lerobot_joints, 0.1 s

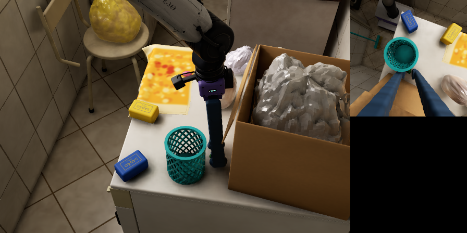R joints 52 50 92 -4 33 29, 512 -637 35, 2 -9 -100, 97 22 0, 32. Torso joints 342. Camera -152 -675 966, 63 15 -76, 18 -98 -4
{"j1.pos": 51.7, "j2.pos": 49.5, "j3.pos": 92.4, "j4.pos": -4.2, "j5.pos": 33.4, "j6.pos": 28.8, "grip.pos": 17, "t1.pos": 342.1}

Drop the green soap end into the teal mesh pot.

{"j1.pos": 51.7, "j2.pos": 49.9, "j3.pos": 92.5, "j4.pos": -4.3, "j5.pos": 32.8, "j6.pos": 28.9, "grip.pos": 17, "t1.pos": 342.1}
